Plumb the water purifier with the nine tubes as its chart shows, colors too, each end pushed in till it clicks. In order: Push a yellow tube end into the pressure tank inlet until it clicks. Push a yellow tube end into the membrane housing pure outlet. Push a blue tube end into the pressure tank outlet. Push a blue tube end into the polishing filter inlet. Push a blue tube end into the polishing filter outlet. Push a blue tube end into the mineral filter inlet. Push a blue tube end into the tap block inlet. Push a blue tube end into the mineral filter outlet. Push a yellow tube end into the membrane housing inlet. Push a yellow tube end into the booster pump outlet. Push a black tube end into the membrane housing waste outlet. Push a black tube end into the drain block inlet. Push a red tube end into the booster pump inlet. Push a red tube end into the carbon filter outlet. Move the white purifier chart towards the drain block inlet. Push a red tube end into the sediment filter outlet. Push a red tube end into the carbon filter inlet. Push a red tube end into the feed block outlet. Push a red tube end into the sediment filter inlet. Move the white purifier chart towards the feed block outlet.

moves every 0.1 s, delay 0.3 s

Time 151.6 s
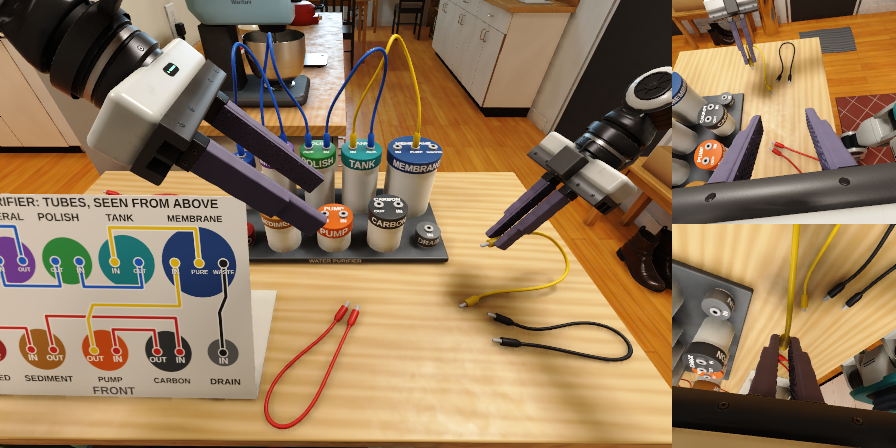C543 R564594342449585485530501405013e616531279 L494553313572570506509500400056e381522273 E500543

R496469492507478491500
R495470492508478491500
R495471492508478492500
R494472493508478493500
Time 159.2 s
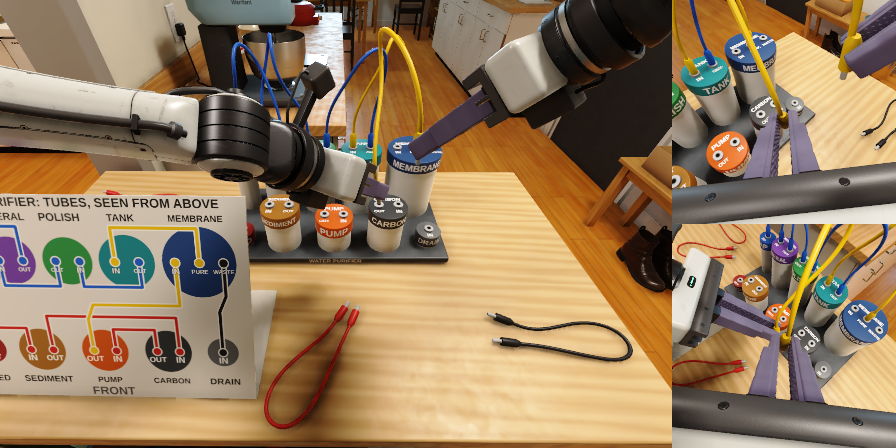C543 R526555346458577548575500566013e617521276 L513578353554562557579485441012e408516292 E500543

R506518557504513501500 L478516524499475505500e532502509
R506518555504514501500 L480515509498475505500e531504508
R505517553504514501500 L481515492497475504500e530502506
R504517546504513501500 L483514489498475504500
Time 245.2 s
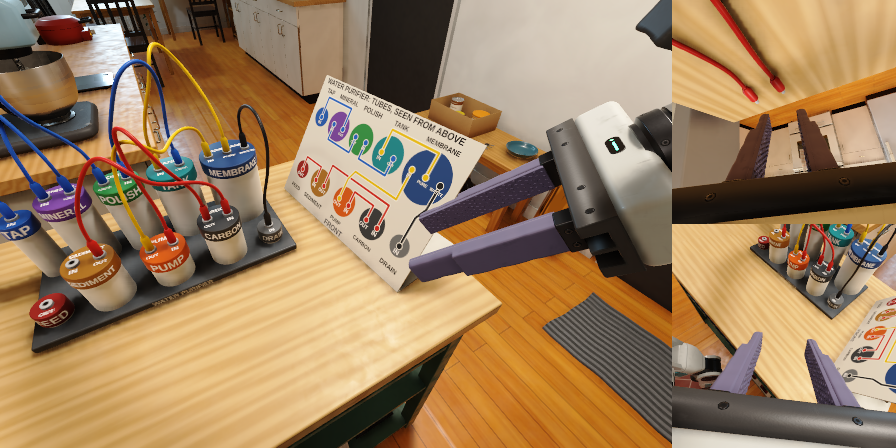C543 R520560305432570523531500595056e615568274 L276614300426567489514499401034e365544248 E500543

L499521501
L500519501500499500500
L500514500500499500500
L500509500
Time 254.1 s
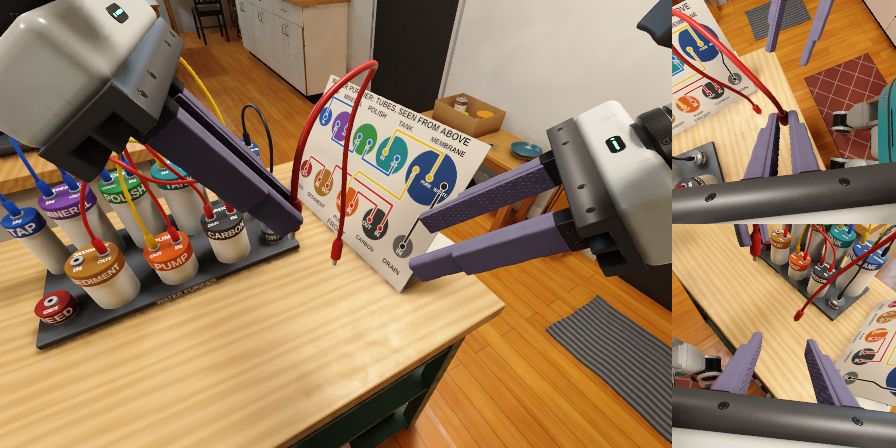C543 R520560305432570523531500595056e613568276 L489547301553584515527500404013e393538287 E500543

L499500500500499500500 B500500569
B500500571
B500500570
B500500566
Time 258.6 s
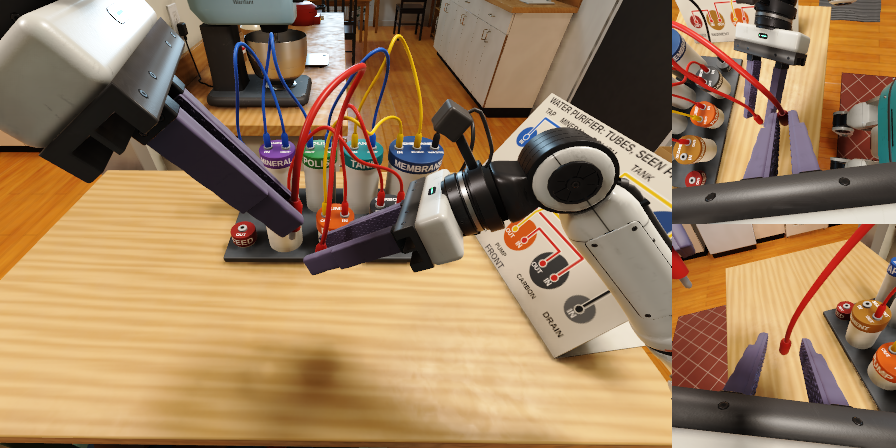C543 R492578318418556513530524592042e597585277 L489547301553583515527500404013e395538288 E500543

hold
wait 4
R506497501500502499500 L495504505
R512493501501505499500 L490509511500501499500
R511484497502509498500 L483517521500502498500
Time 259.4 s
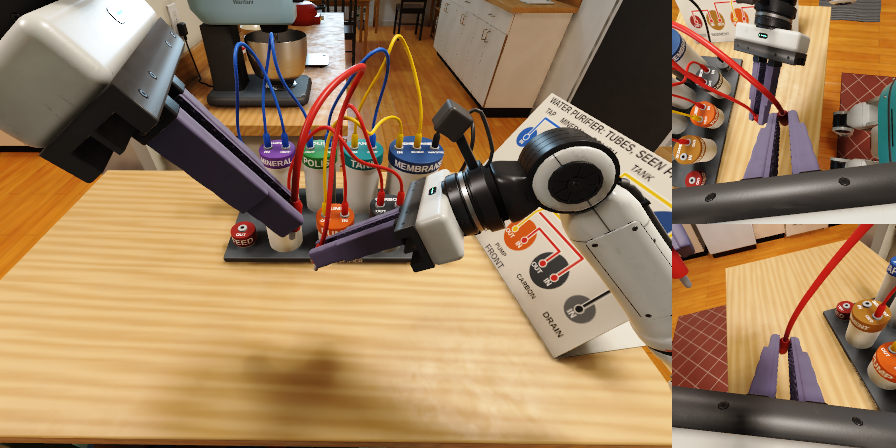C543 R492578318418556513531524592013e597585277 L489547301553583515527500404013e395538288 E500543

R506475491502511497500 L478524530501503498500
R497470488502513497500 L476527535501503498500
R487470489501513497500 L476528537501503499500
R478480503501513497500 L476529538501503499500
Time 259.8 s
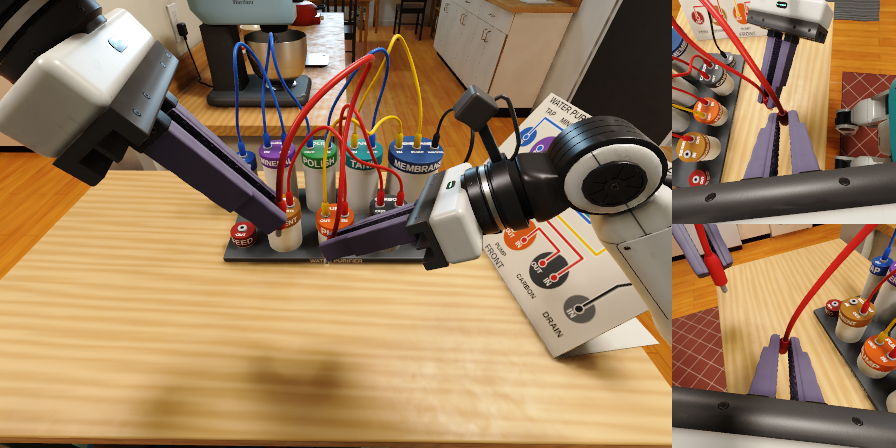C543 R496572317422558522540521589013e600583276 L483552308555583513524499403013e390543285 E500543

R472491519501514497500 L476530538502503498500
R469500532501514497500 L475530538502503498500
R468505539502514496500 L475529538501503498500
R469507541502514496500 L476529538501503498500
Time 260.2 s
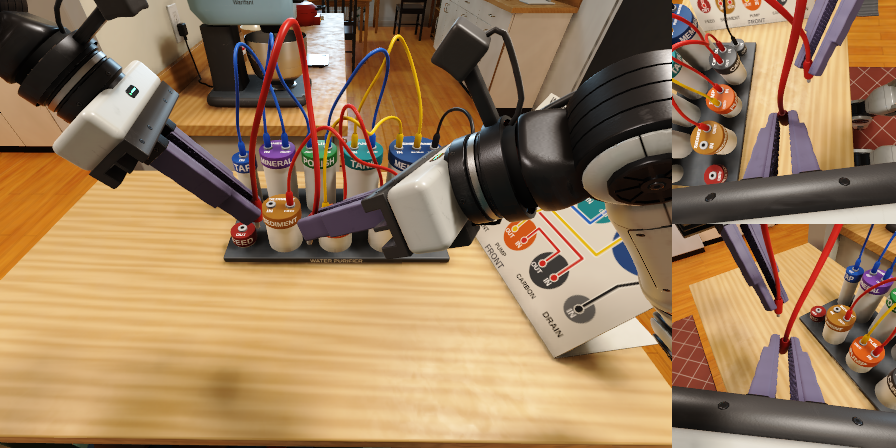C543 R488562318432561541561516578013e588572291 L471567326559580511518500402013e385555278 E500543

R470509541501514497500 L477529537501503499500
R475514541501514497500 L477529537501502499500
R481520542501514497500 L477529538502502498500
R487526543501514497500 L476529538502503498500
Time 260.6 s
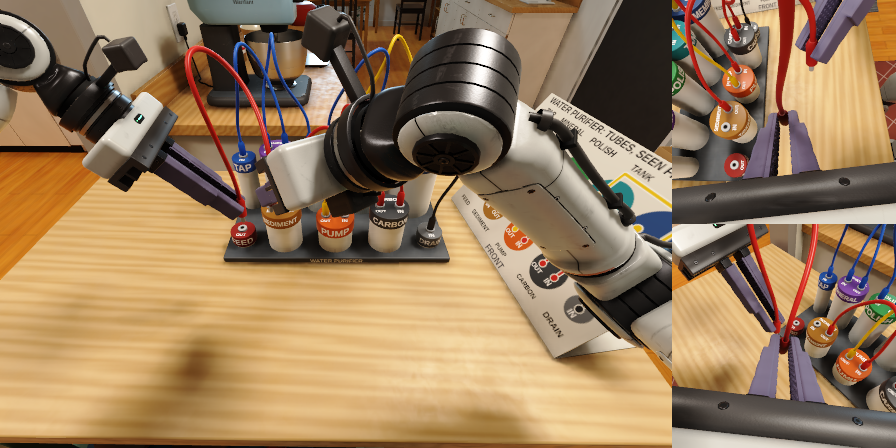C543 R475564333445564553575511565013e574568297 L461578341562578508513500401013e385559277 E500543

R492531542500514496500 L477529538501503499500
R495532540500514496500 L480527535501503499500
R496530537500514497500 L485525531501503499500
R498526531500513497500 L495522522501502499500
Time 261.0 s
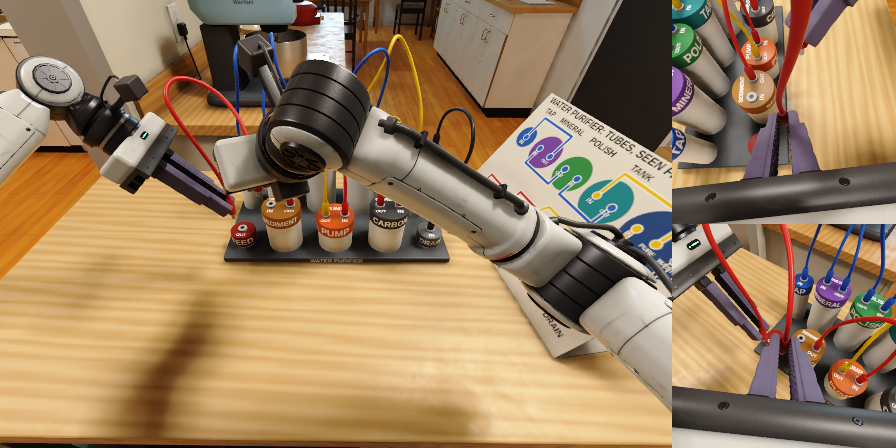C543 R467575353464567565589505545013e557565299 L449593359565576505507500400013e394561284 E500543

R500522524499512497500 L505518513501502499500
R501516516499510498500 L509512506501502500500
R500510509499507498500 L509507502501502500500
R500505504 L505504500
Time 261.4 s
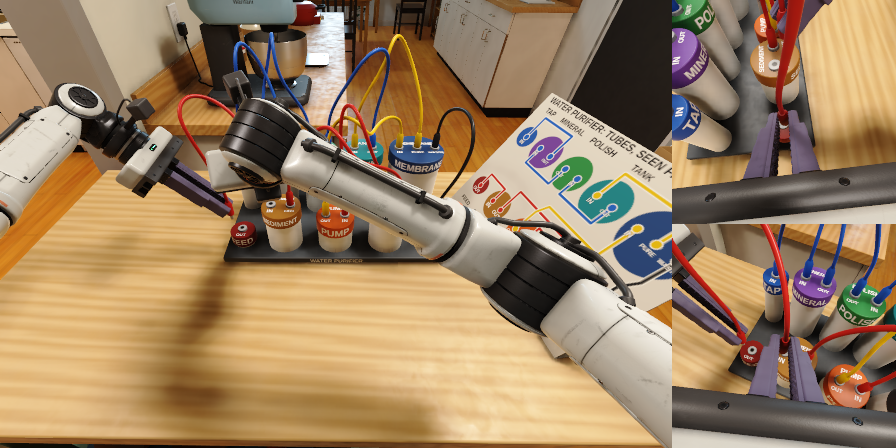C543 R466585366479569570596501528013e548565299 L445603368567574503504501400013e403558290 E500543

R501502501500501500500
hold
hold
hold
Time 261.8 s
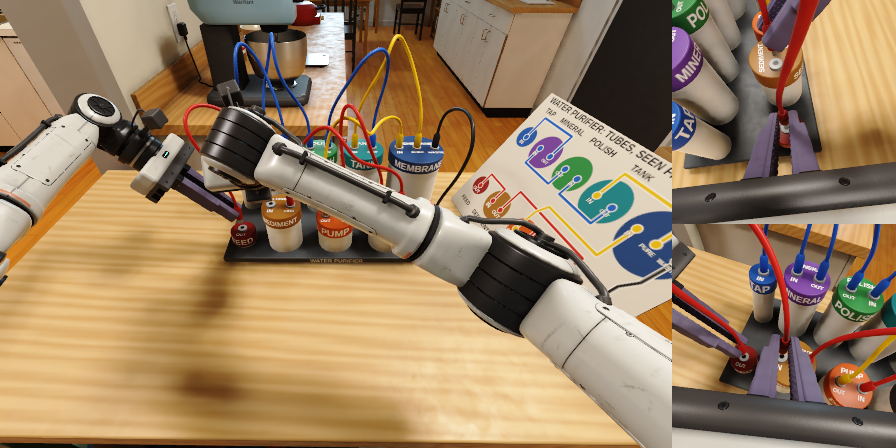C543 R465589370487570571598499519013e542564298 L448606369567574502501502400013e407559293 E500543

hold
L501499500
hold
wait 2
L500503500
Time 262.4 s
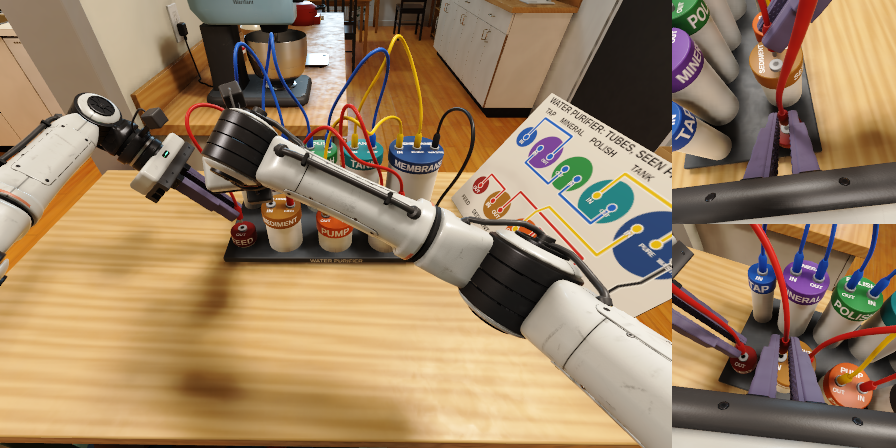C543 R466589370487569571598499519013e542564298 L448606369567574502501502400013e407559293 E500543

L499505500
L499507500
R500501501 L500509500
R500503501 L500511500
R499505501 L500512501
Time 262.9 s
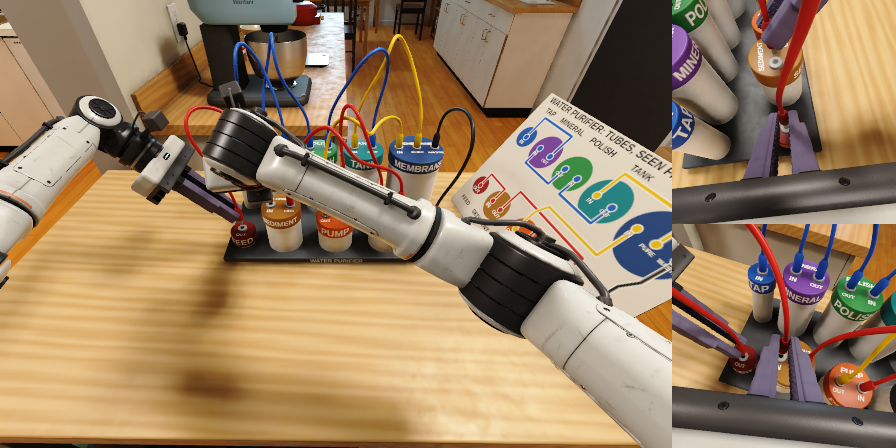C543 R466589369487570571598499519013e542564298 L448607369567574502501502400013e407559293 E500543

R499507501 L500514500
R500509501 L500518500
R500512501 L500521500
R500514501 L500524500
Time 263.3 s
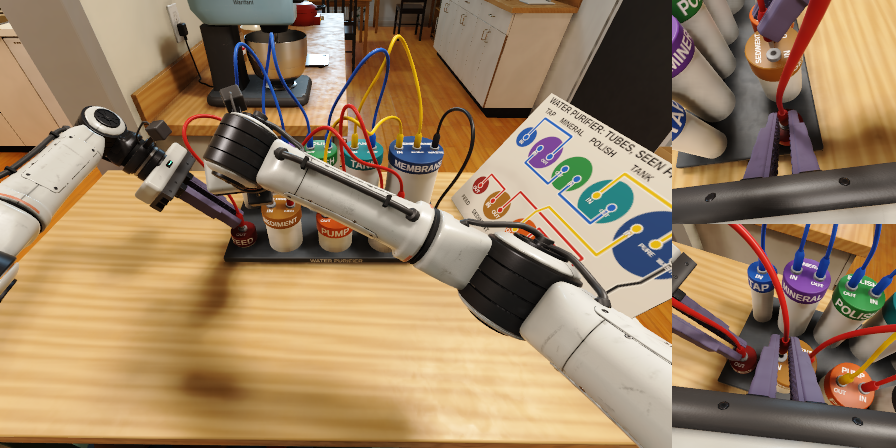C543 R466590370487569571598499519013e542565298 L448611369568574502501502400013e408560293 E500543

R500515501 L500522500
R499519501 L500520500
R499521501 L500511500
R500525501 L500503500
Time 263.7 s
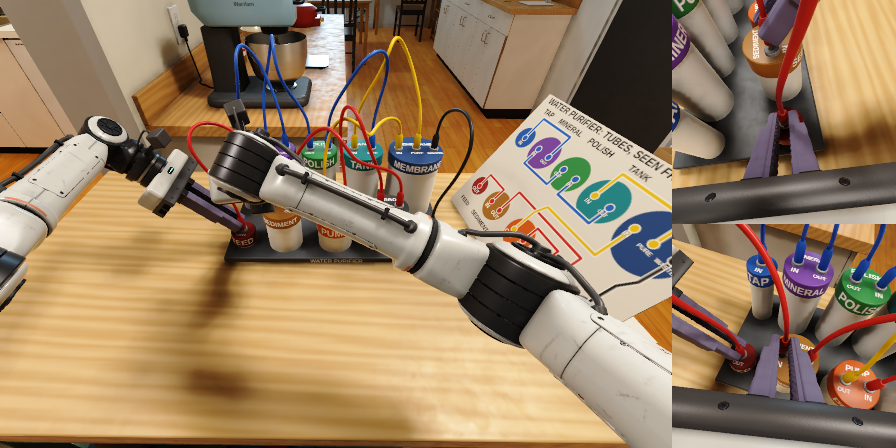C543 R466594371487568572598499519013e542567298 L448613370570572503501503400013e410561294 E500543

R500522501 L500501500
R500520501
R500512501e499497501
R500503501e498492503
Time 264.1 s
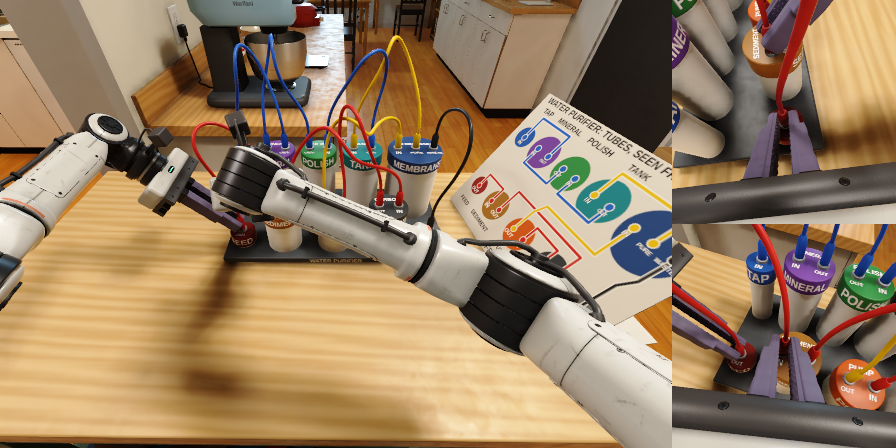C543 R465596371486566574598499519013e543569297 L448613370567574503502503400013e409561294 E500543

R500501500
R500501500
hold
L499501500
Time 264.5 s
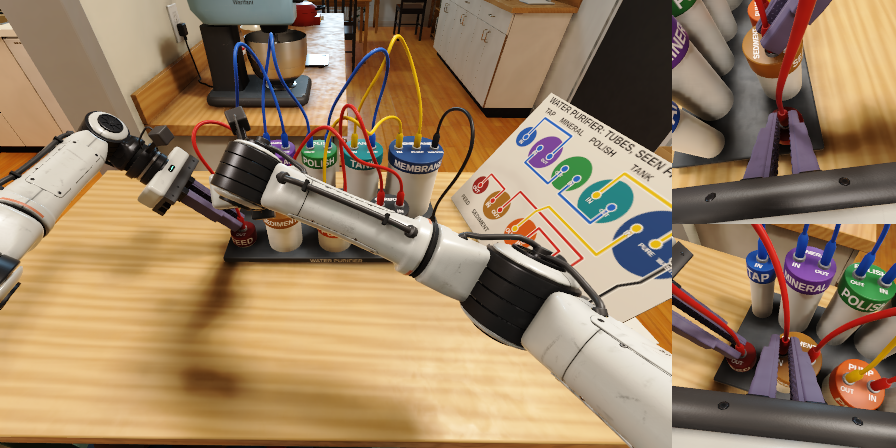C543 R466596370487569571598499519013e543568297 L448613369568574502501502400013e409561293 E500543

hold
R500501500499500500512 L499501500500500500512
hold
hold
hold
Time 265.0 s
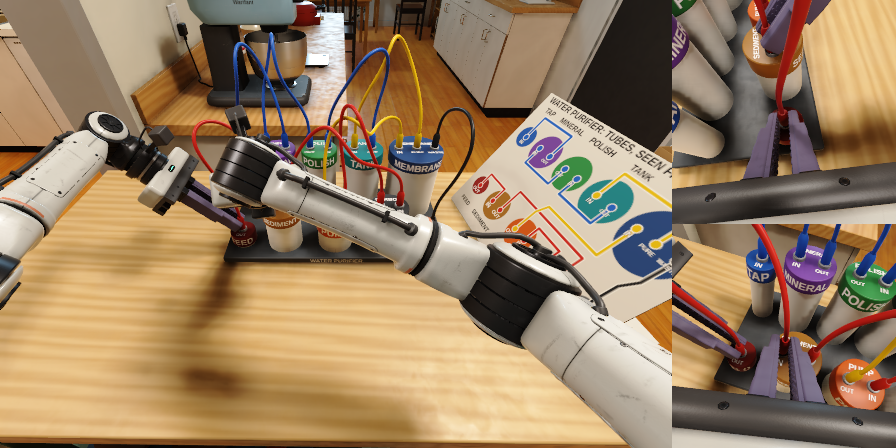C543 R466596370487569571598499519013e543567297 L448613369568574502501502400013e409561293 E500543

hold
hold
hold
R500499497 L499499500
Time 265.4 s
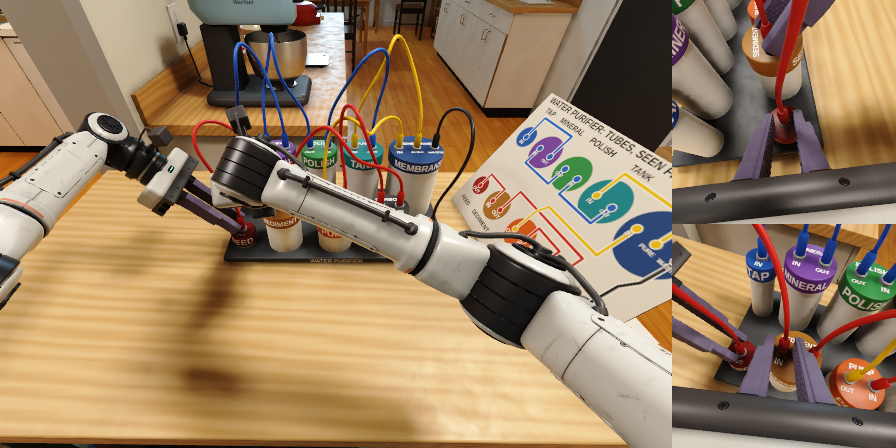C543 R466597370487570571598499519025e543567297 L448613369568574502501502400025e409561293 E500543

R501497492 L496498500
R502496488 L490496500
R503494485 L484493500
R503491484 L479486498500499500500
R503488484 L477478494e480490493
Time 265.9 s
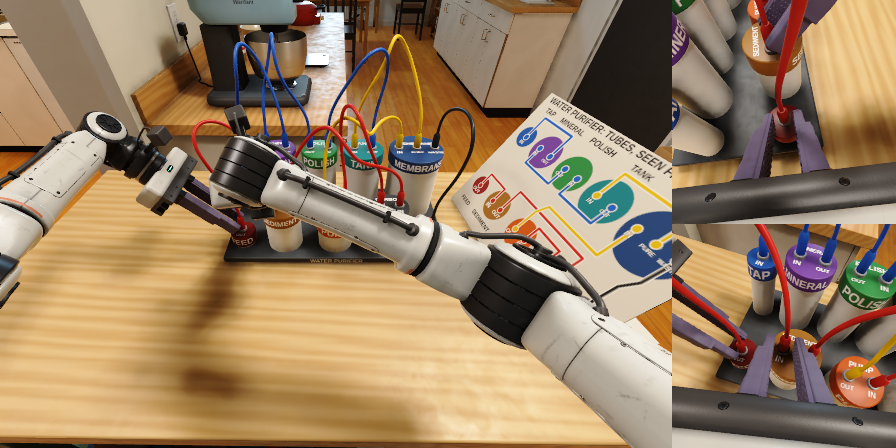C543 R466596368487570571598499519025e543568297 L447613369568574502501502400025e408561293 E500543

R510489477498498504500 L475470489500497500500e470495487
R523491467495493511500 L475463483499495499500e464499478
R533492461493490515500 L476459479499495499500e465498476
R535491458492490516500 L476457478500495499500e468495477
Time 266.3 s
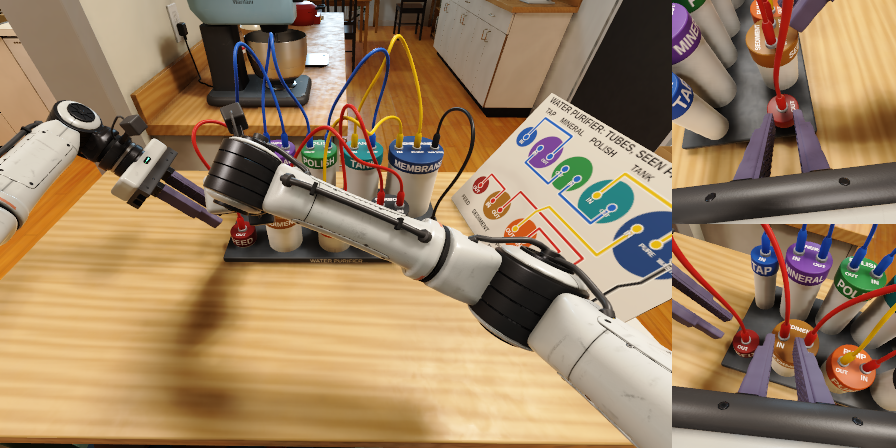C543 R467592361487570571598499519025e546568297 L438606368568574503502502400025e404557291 E500543

R534491458492490516500 L475458477499495498500e471491476
R533491458492489516500 L475458478499494498535
R534491458492489516500 L476458478499495498500
R535491457492489516500 L476458478500495498500
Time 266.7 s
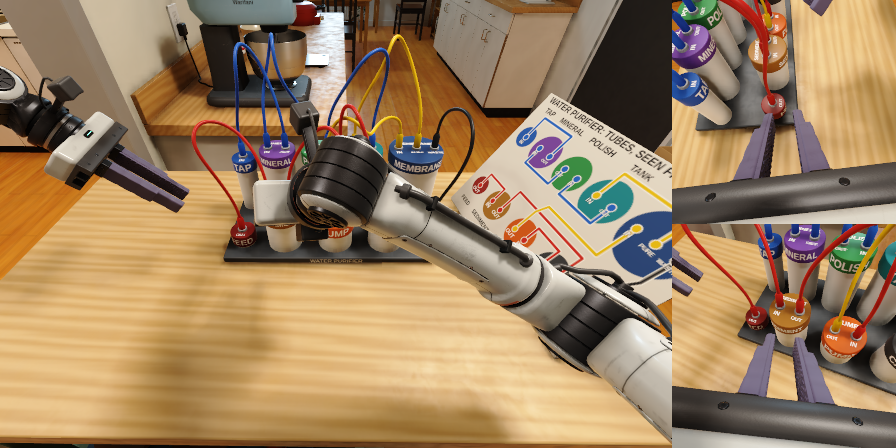C543 R480587345464570561593521530025e568578293 L427589359567573508510502401025e388556281 E500543

R534490457492489516500 L476458478500495499500
R534489457492489516500 L476457478499495499500
R535489457492489516500 L476457479499494498500
R535489457492489517500 L476458479500494498500
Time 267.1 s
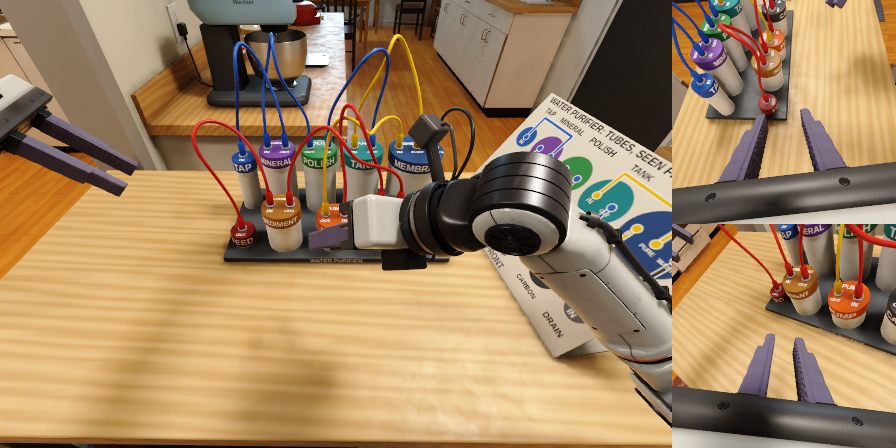C543 R495583327439565545579546541025e593586279 L416570349568572514519501402054e378551271 E500543

R534488457493489517500 L476460478500495499500e491482488
R534487459493489516500e524493435 L477461479500496499500e492477488
R536488464494491514519e510502440 L481467483500496499500e494479490
R540489470497496513500e495510443 L486477489499497499500e496484492
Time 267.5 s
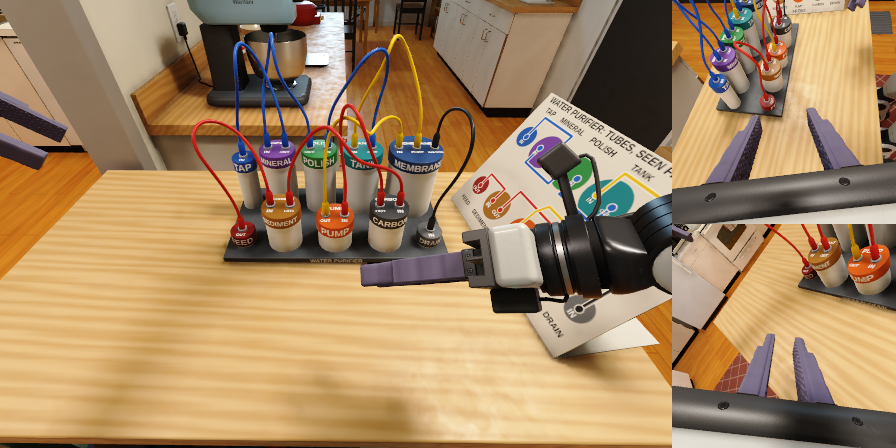C543 R511579308418551526558568545025e616586253 L406551339568570520528500404060e373545264 E500543

R543491479500501510500e486516446 L492487493499498500500
R547494490504507505500e480516452 L497494497
R551496501507514501500
R555499509510519498500
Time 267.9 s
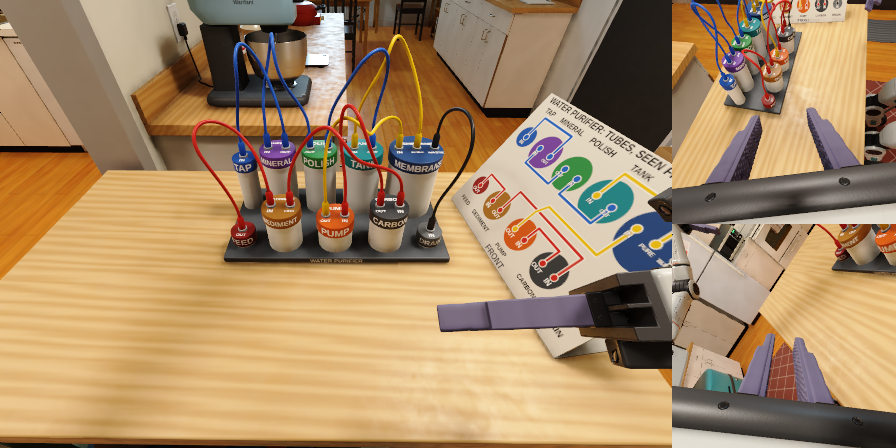C543 R527573292407534513536582544025e621587225 L397536332568570524534499406060e370536260 E500543

R557500514511522496500
R559499515512524496500
R560499515512524496500
R560499514512524496500
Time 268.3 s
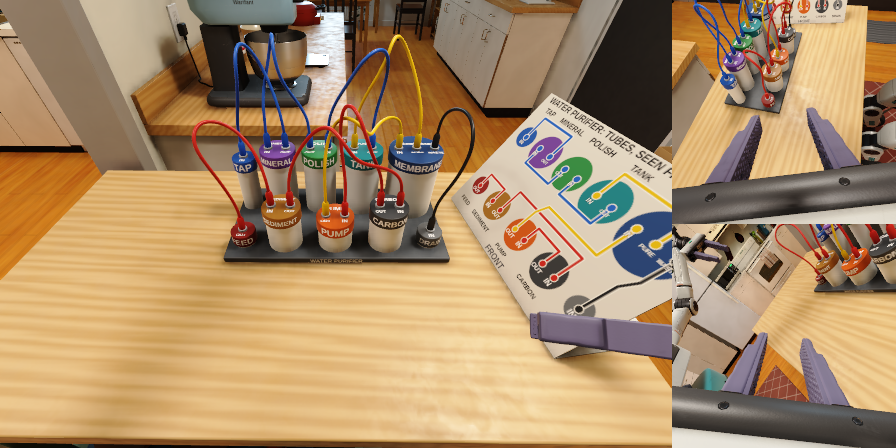C543 R550572291410528534542578546044e611594205 L396535331567570525535499406060e370535259 E500543

R561498514512524496500
R562498513512524496500
R562497513513524496500
R562497512513524496500
